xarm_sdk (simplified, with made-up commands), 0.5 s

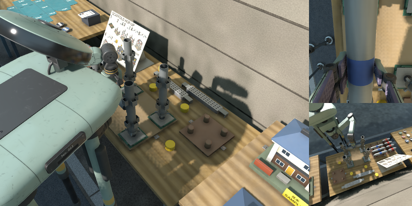R 512 146 884, 0 1 -100, 95 -31 0, 41. Base. Camera -206 -552 1770, 61 39 -69, 54 -84 0
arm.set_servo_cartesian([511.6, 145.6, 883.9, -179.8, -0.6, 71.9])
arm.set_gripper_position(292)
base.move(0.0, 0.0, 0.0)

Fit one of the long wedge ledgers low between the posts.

arm.set_servo_cartesian([510.7, 146.1, 852.9, -179.7, -0.7, 71.9])
arm.set_gripper_position(226)
